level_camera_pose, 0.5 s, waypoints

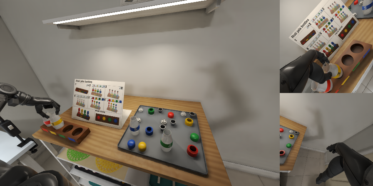R 375 101 112, 0 100 0, 64 0 77, 96, tips 15 -12 123, 21 106 124, 4 106 125, -13 107 122, -28 104 102. L -559 371 468, 0 100 0, -62 0 -78, 29, tips 15 -24 124, 24 -68 126, 5 -69 125, -10 -43 56, -22 -41 51. Base. Camera 509, -4 49 87, 100 7 0
R594525278500600500564500577096t500500500i500500500m500500500r500500500l500500500 L360593367500600500438500422029t500500500i500500500m500500500r500500500l500500500 B500500500

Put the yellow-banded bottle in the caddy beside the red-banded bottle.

L361597367500600500438500422014t501485497i499510497m500506498
